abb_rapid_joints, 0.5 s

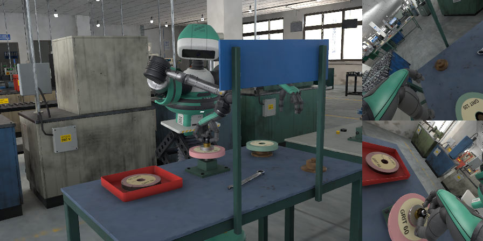R joints -56 143 51 92 119 -105 -167, 442 -253 123, 0 0 -100, -86 -50 1, 16, tips 17 25 107, 17 68 108, 7 44 74, -10 40 66, -22 39 60. L joints 102 64 -81 123 66 -80 60, 503 192 218, 1 -1 -100, -100 0 -1, 78, tips 15 0 124, 24 -93 126, 6 -94 126, -10 -40 66, -21 -39 59. Torso joints 223. Base. Camera 1604 -1161 475, -82 55 -17, 56 82 -4
T_ROB_R: MoveAbsJ [-55.7,142.8,51.1,91.8,119.3,-104.5,-167.3], vmax, fine, tool0;
T_ROB_R: g_MoveTo 15.8;
T_ROB_R: Set_thumb [17.2,25.2,106.6];
T_ROB_R: Set_index [17.1,68.4,107.6];
T_ROB_R: Set_middle [6.6,43.6,74.4];
T_ROB_R: Set_ring [-9.8,40.1,66.1];
T_ROB_R: Set_little [-21.5,38.9,59.6];
T_ROB_L: MoveAbsJ [101.9,64.0,-80.7,122.6,65.9,-79.8,59.9], vmax, fine, tool0;
T_ROB_L: g_MoveTo 78.2;
T_ROB_L: Set_thumb [15.4,-0.2,124.5];
T_ROB_L: Set_index [24.0,-93.0,125.6];
T_ROB_L: Set_middle [6.0,-93.8,125.7];
T_ROB_L: Set_ring [-9.7,-40.3,65.7];
T_ROB_L: Set_little [-21.2,-39.4,59.3];
Set_torso [223.2];
Set_base [0.0,0.0,0.0];

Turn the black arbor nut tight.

T_ROB_R: MoveAbsJ [-56.0,142.8,51.1,90.9,120.6,-104.6,-165.7], vmax, fine, tool0;
T_ROB_R: g_MoveTo 6.0;
T_ROB_R: Set_thumb [17.2,31.3,106.7];
T_ROB_R: Set_index [17.5,59.4,107.7];
T_ROB_R: Set_middle [6.6,43.7,73.7];
T_ROB_R: Set_ring [-9.8,40.2,65.9];
T_ROB_R: Set_little [-21.2,39.0,59.1];
T_ROB_L: g_MoveTo 78.1;
T_ROB_L: Set_thumb [15.5,-0.3,124.5];
T_ROB_L: Set_index [24.0,-92.6,125.5];
T_ROB_L: Set_middle [6.0,-94.0,125.8];
T_ROB_L: Set_ring [-9.8,-40.1,65.4];
T_ROB_L: Set_little [-20.9,-39.4,59.4];
Set_base [0.1,-0.1,0.0];
